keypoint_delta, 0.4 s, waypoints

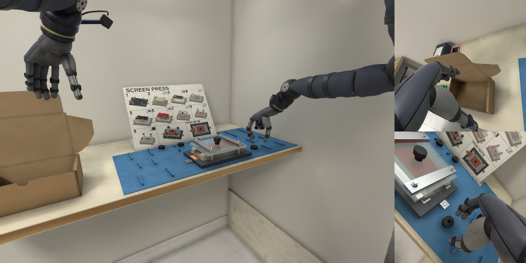R 246 248 767, 0 100 0, -73 0 69, 42, tips 15 18 125, 24 75 126, 6 75 125, -10 41 66, -22 39 59. L -333 33 492, 0 100 0, 89 0 -46, 96, tips 15 12 123, 21 -106 124, 4 -106 125, -13 -107 122, -28 -104 102. Camera 301, -1 27 96, 100 3 0

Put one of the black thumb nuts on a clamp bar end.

R495500501498500503504501496t500500500i500500500m500499500r500500500l500500500 L498500496500501501500500500
